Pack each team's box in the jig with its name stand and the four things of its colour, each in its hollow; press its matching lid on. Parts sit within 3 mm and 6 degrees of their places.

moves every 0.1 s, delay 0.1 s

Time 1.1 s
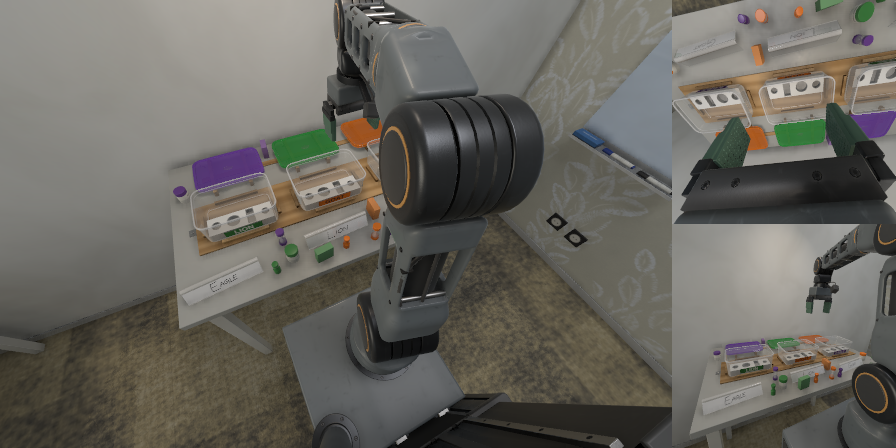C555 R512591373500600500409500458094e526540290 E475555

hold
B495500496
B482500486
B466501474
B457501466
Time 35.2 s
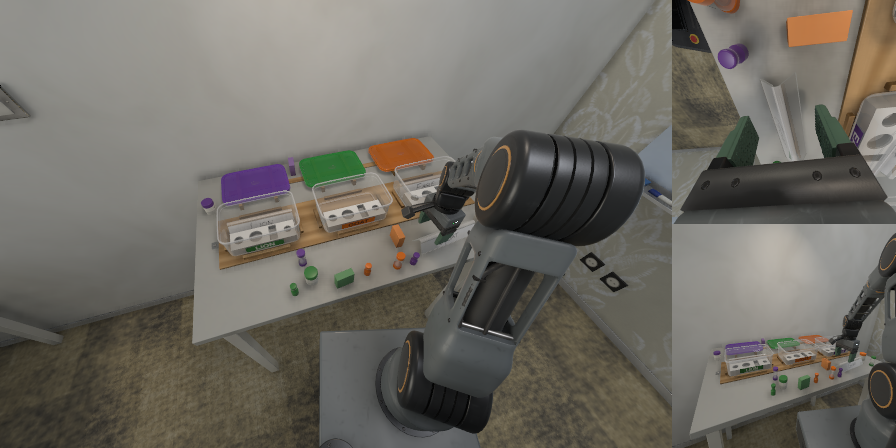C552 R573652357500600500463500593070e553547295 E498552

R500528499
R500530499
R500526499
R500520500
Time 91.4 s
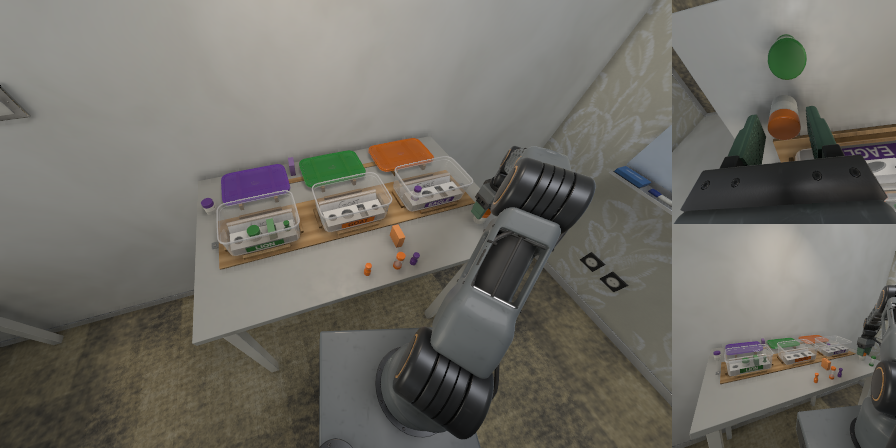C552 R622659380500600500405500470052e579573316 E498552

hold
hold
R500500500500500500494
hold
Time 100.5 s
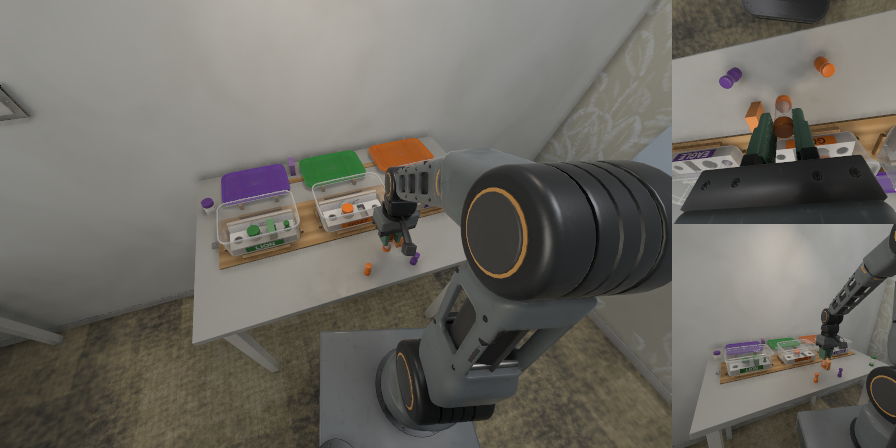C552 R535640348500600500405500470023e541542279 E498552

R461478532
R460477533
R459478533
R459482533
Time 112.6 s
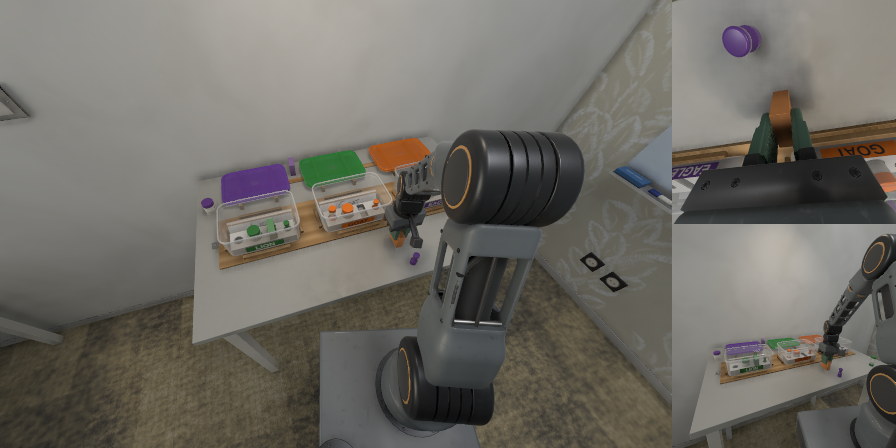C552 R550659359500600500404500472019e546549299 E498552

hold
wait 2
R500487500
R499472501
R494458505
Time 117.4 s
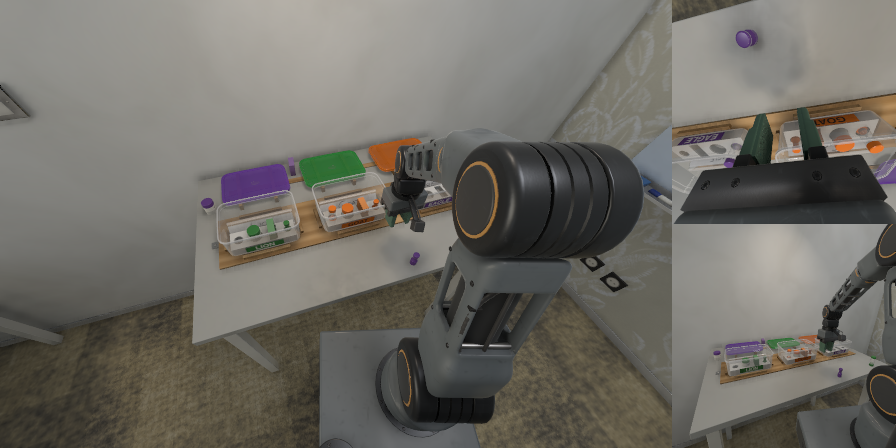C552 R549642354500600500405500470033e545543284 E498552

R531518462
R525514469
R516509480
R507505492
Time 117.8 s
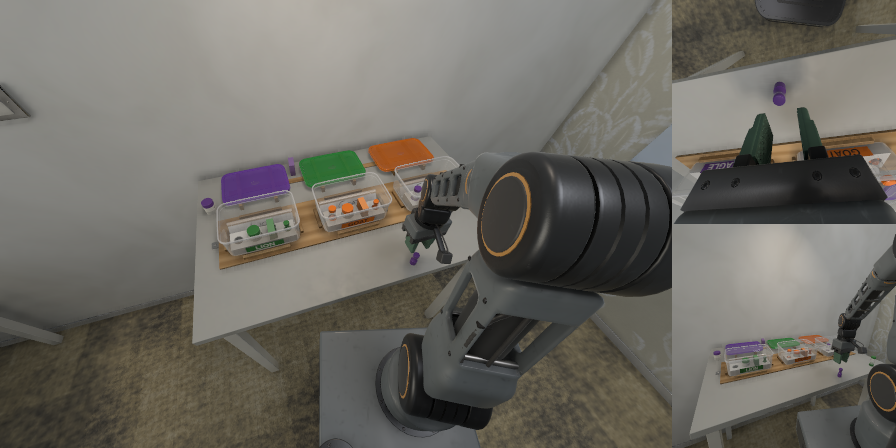C552 R559648341500600500405500470033e547541278 E498552

hold
hold
R500499500
R500505500
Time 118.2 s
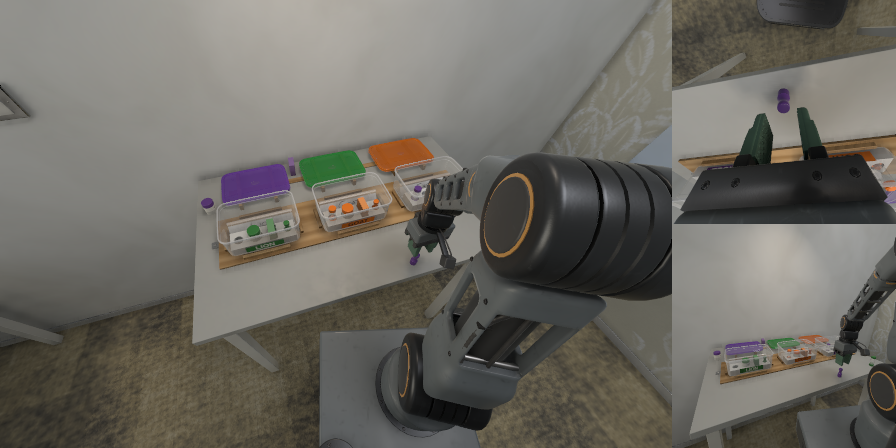C552 R560648340500600500405500469033e547541278 E498552

R500516500
R500523500
R500522500
R500516500500500500487
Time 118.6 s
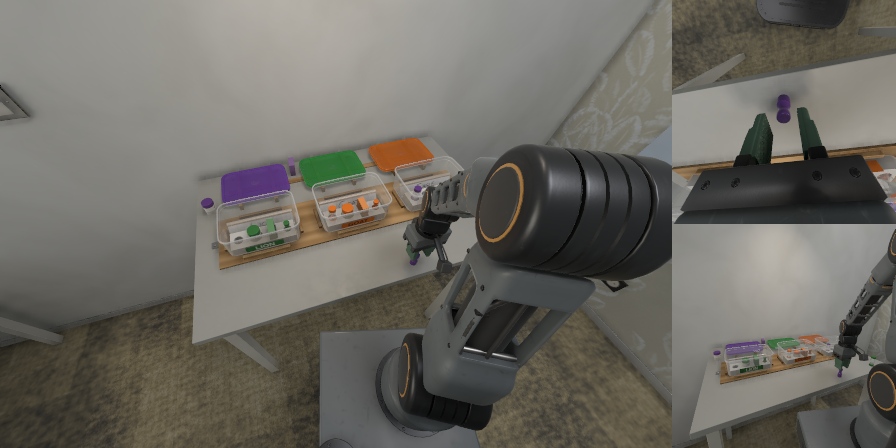C552 R560656340500600499405500470033e548543284 E498552

R500510500
R500505500
hold
hold
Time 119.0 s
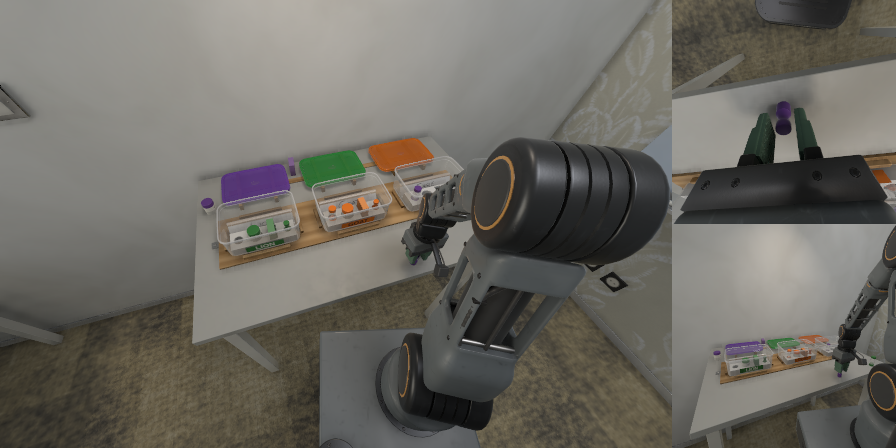C552 R560659340500600500405500470020e548544287 E498552

R500500500500500500494
hold
hold
hold
R503488505500500500496
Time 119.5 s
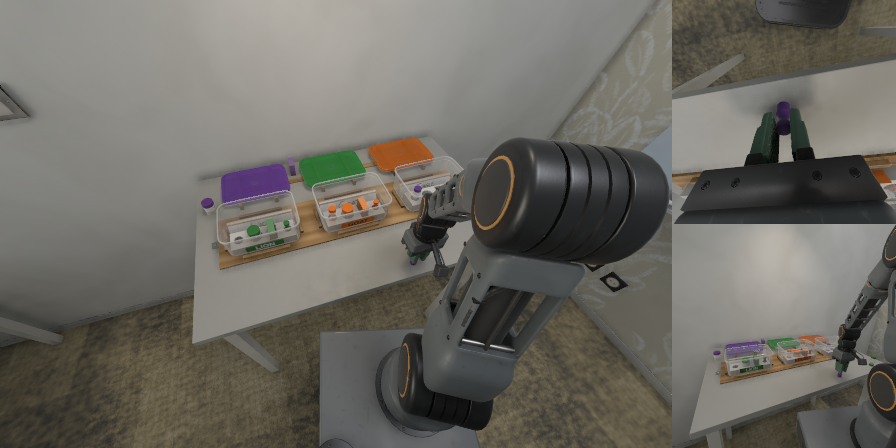C552 R560659340500600500405500470017e548544287 E498552

R507477511
R514473520
R519476528
R523480535
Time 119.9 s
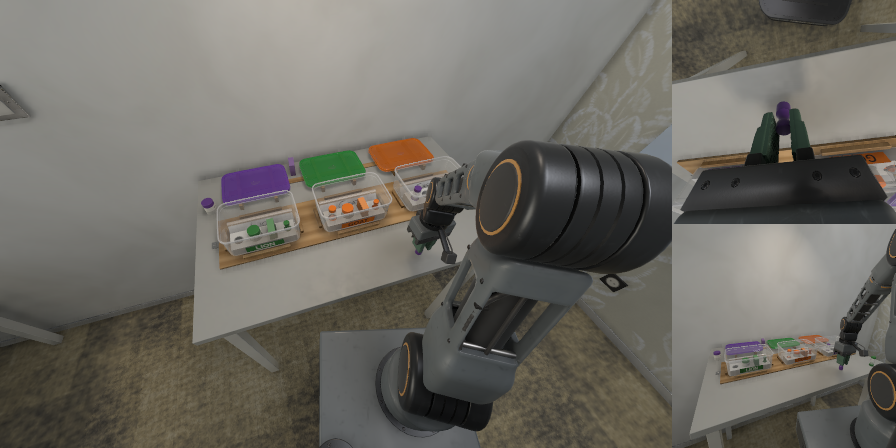C552 R565649348500600500405500469017e549543286 E498552

R525482538
R526484540
R528483543
R529483544
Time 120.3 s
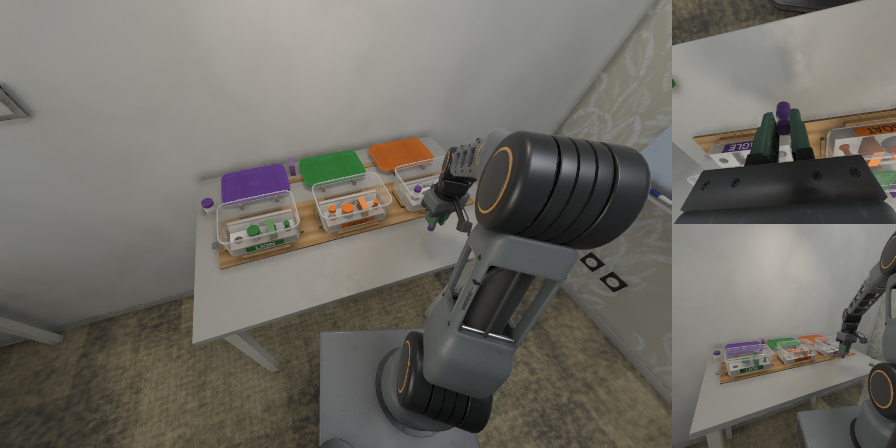C552 R575642364500600499405499469017e554548295 E498552

R529483544
R529484544
R529483544
R529483544
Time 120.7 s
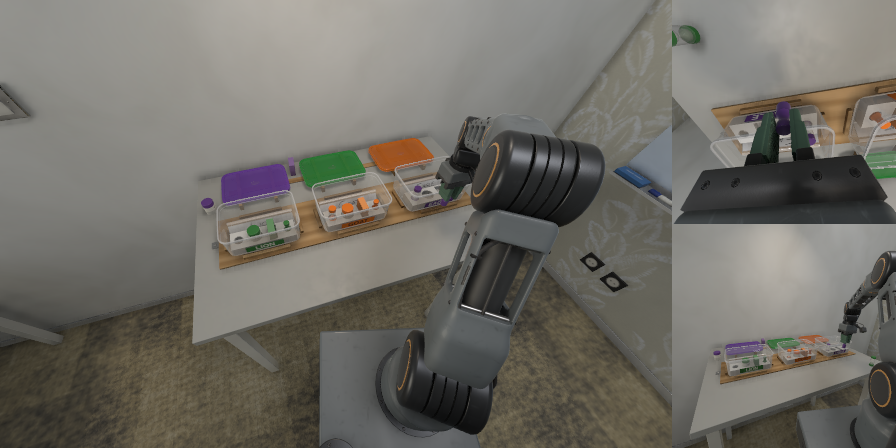C552 R588635382500600499405499470017e560556308 E498552

R529484544
R528489542
R526494540
R522508534
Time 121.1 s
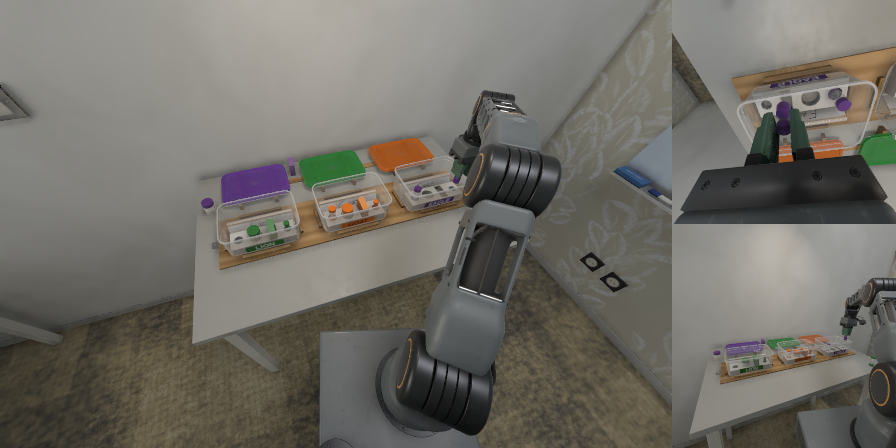C552 R599630400500600499405499470017e567573322 E498552

R518528528
R512537518
R506535509
R501522503
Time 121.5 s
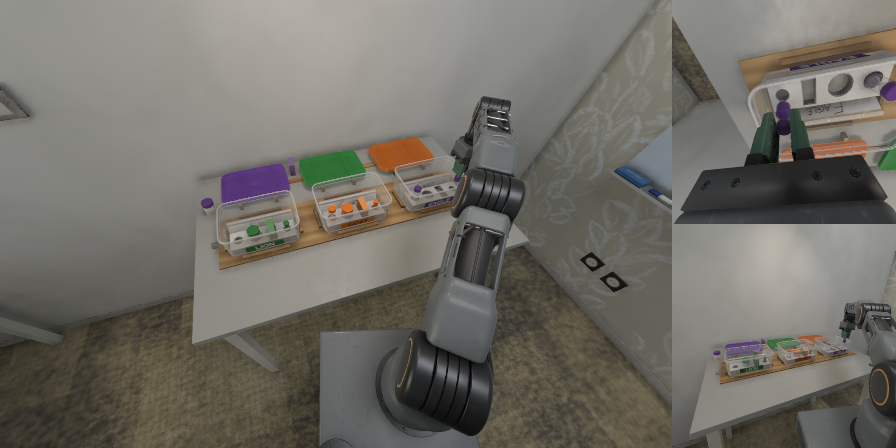C552 R605643408500600499405499469017e571589330 E498552

hold
hold
hold
R500501500
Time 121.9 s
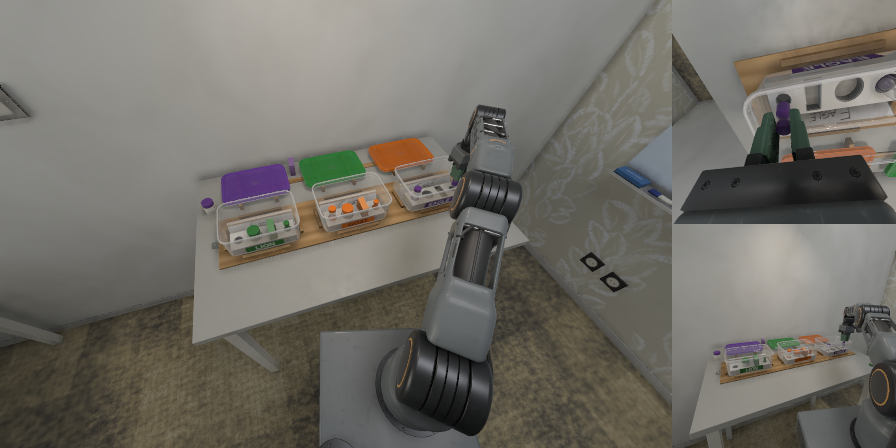C552 R604645408500600500405500470017e571590330 E498552

R500507500
R500514500
R500516500
R500514500
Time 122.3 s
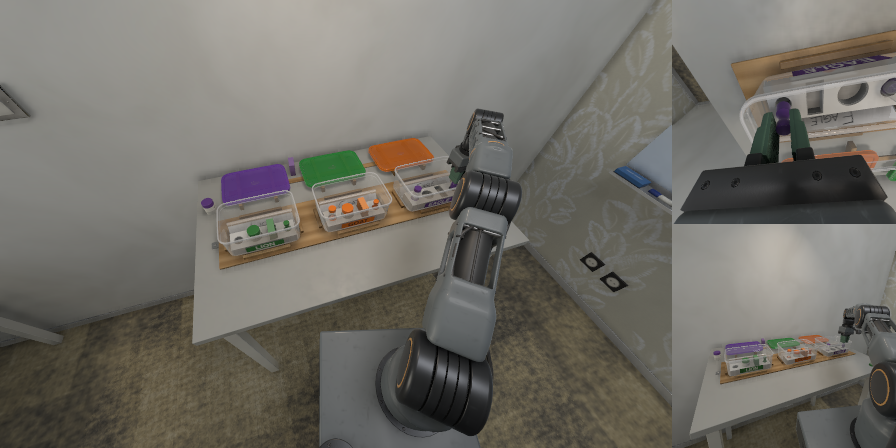C552 R604650408500600499405500470017e571591331 E498552

R500511500
R500510500
hold
R500502500
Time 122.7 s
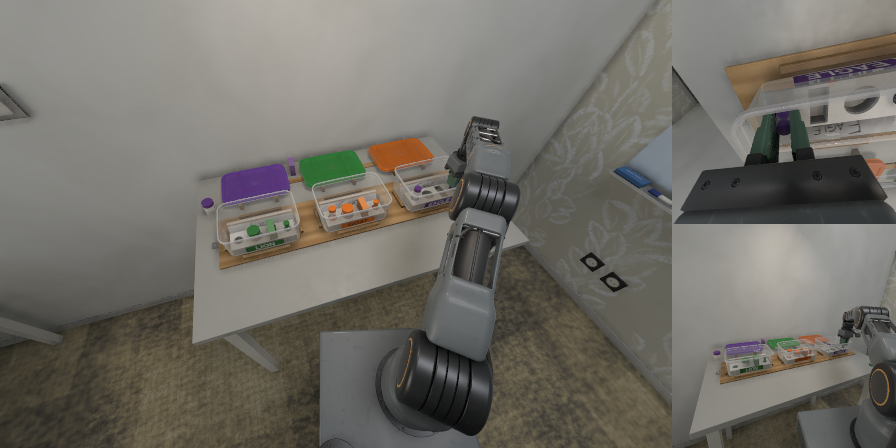C552 R604654408500600499405500470017e571591331 E498552

hold
hold
R500500500500500500510
R500500500500500500508
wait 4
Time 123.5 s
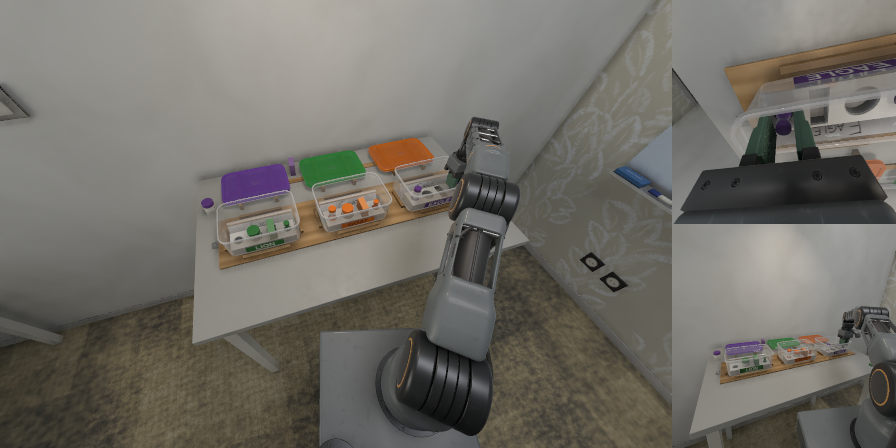C552 R604654408500600499405500470025e571592331 E498552

R500492500
R500478499
R503466491
R509460479
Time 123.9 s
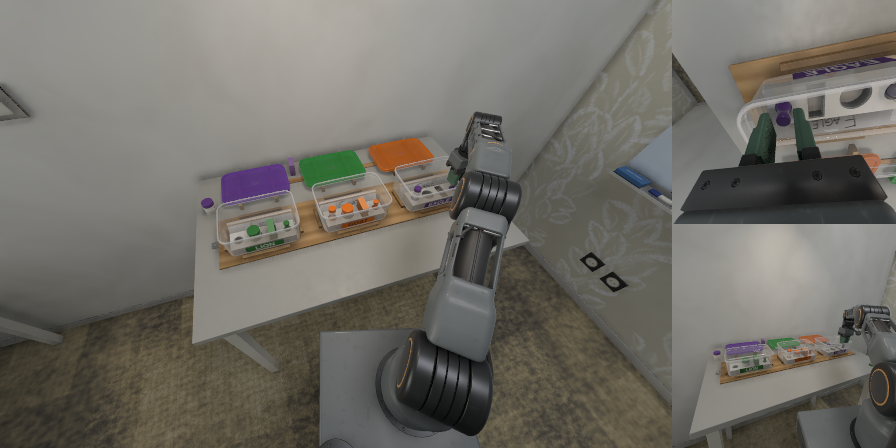C552 R605646407500600500405500469025e571588329 E498552

R515468466500500500515
R519485455
R521502449
R522510447
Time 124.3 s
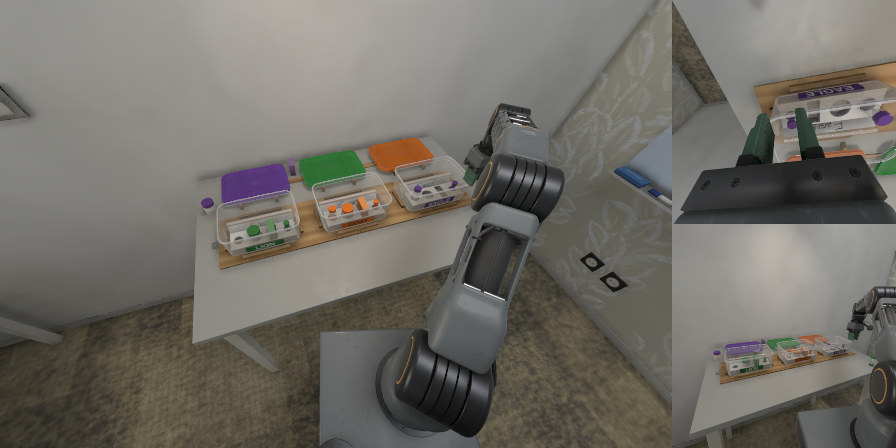C552 R612639390500600500405500469038e572570317 E498552

R522513447
R522514447
R520512453
R516509462
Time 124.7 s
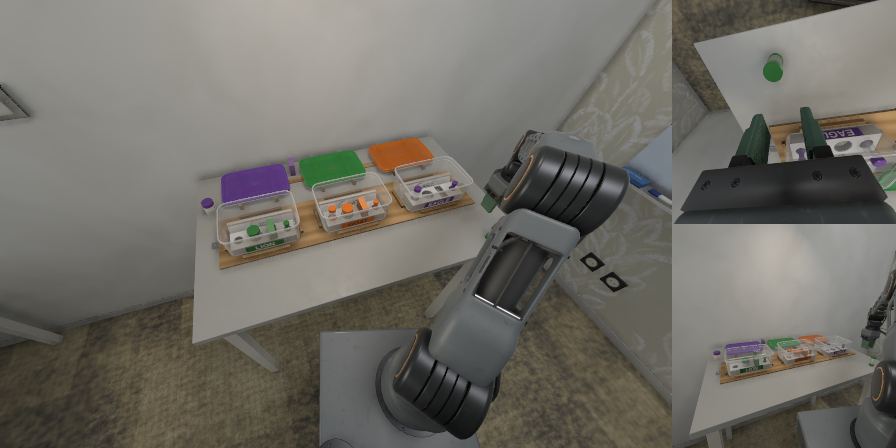C552 R621644368500600500405500470040e574560306 E498552

R510506476
R504503489
R501501498500501500500
hold
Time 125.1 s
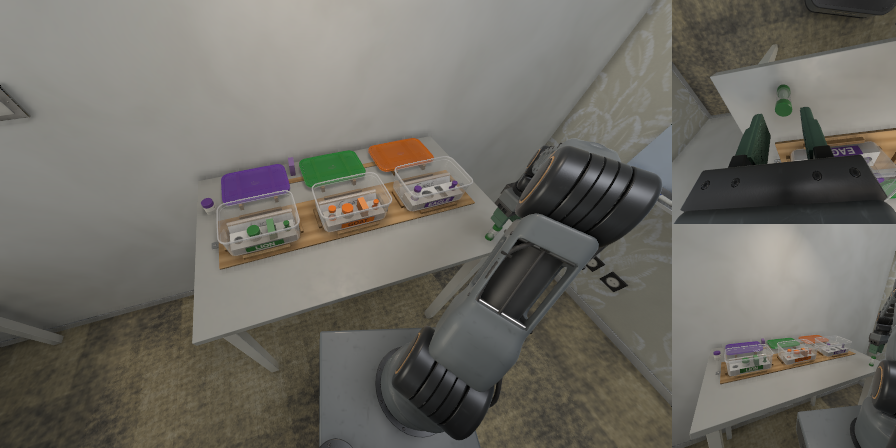C552 R624646362500600500405500470040e575559302 E498552

hold
R500510500
R500520500
R500523500
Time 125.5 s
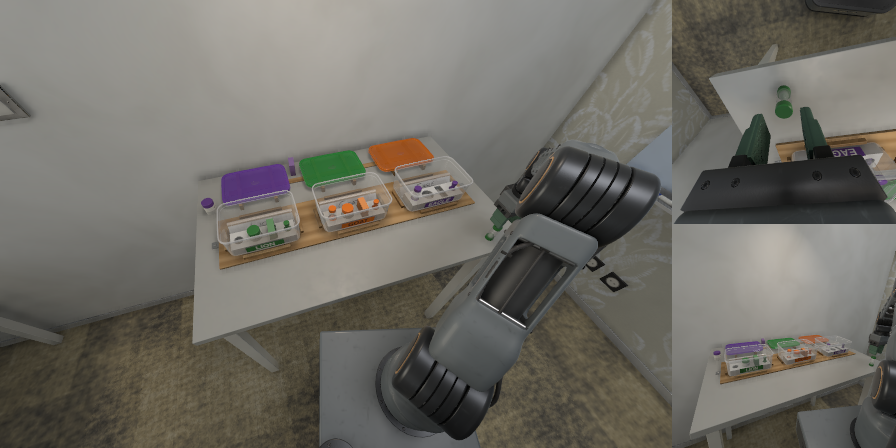C552 R624649362500600500405500470040e576560304 E498552

R500518500500500500487
R499512500
R500507500
R500503500
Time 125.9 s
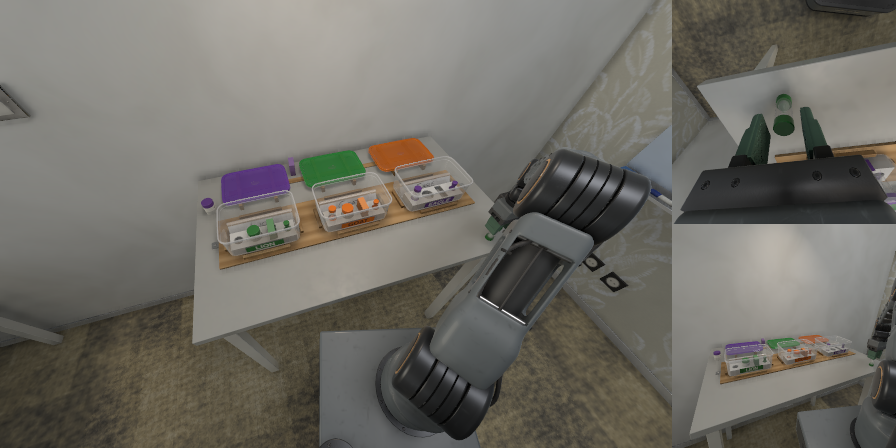C552 R624655362500600500405500470033e577562305 E498552

R500501500
R500500500500500500494
hold
R500500500500500500496
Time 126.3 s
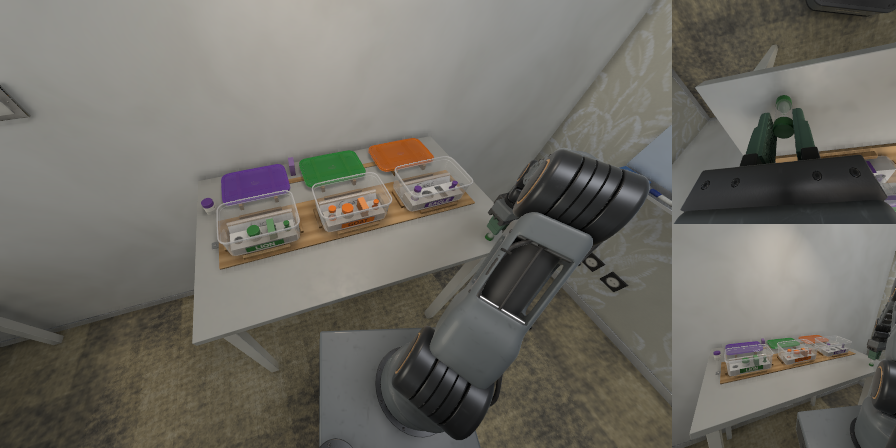C552 R624655362500600500405500470023e577562305 E498552

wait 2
R493489500
R485478500
R473476499
R463482498
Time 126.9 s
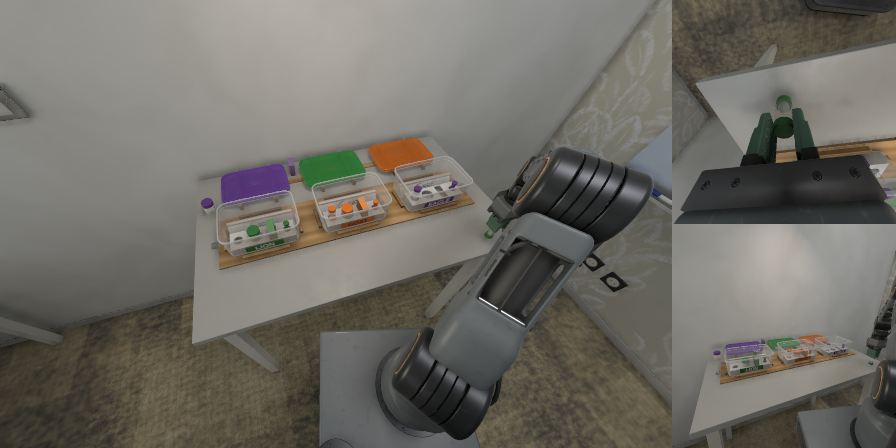C552 R620650362500600500405500470023e573557303 E498552

R456488498
R453490498
R449492498
R445492498
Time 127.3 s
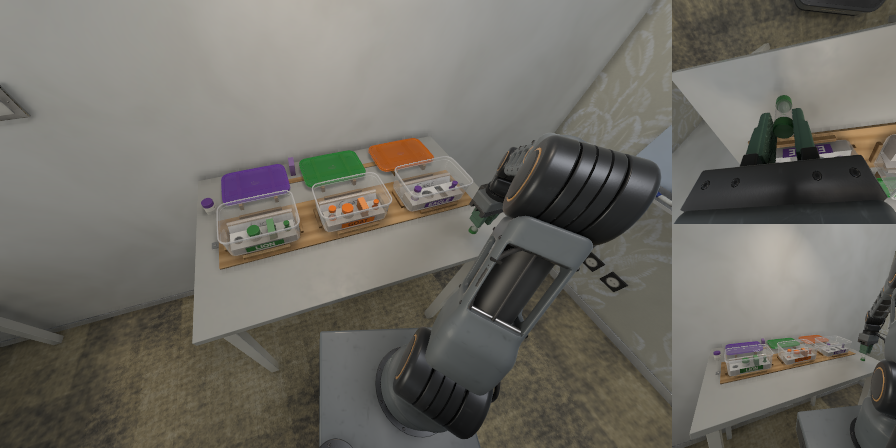C552 R601645361500600500405500470023e563550297 E498552

R443492498
R443492497
R444493497
R444493498
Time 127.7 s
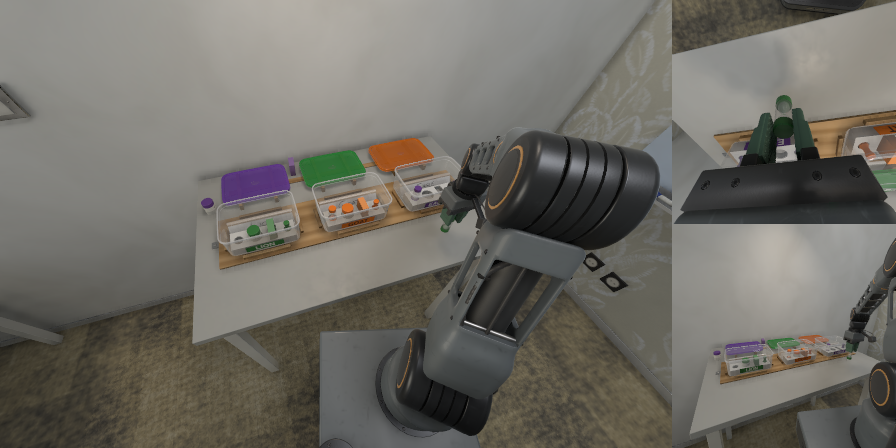C552 R578641360500600500405501470023e552546291 E498552

R444492498
R443492498
R443492497
R443492498
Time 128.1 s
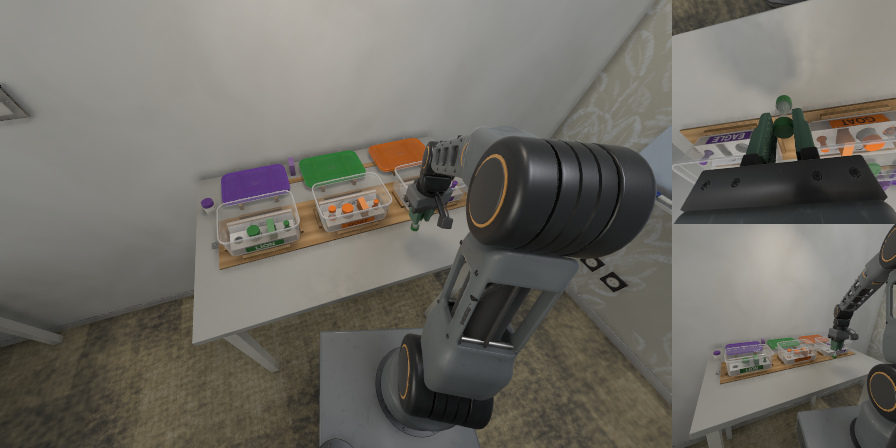C552 R554638359501600500405501470023e545543287 E498552

R443492498
R443492498
R443493498
R443493499
